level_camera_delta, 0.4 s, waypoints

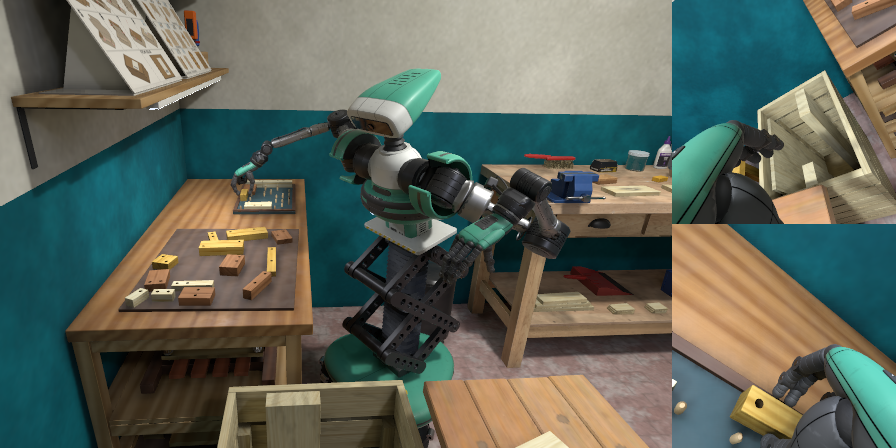R -389 604 1814, -1 100 -1, -100 -1 -6, 34, tips 15 22 124, 24 71 125, 7 71 125, -10 40 63, -21 39 58. L 302 449 842, -1 100 0, 96 2 29, 96, tips 15 12 123, 21 -106 124, 4 -106 125, -13 -107 122, -28 -104 102. Base. Camera 649, 1 38 92, 100 -3 0

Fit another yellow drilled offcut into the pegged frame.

R499463445500500500502t500499500i500501500m500502500r500500503l500500501 L500500500500498499500 B500500500
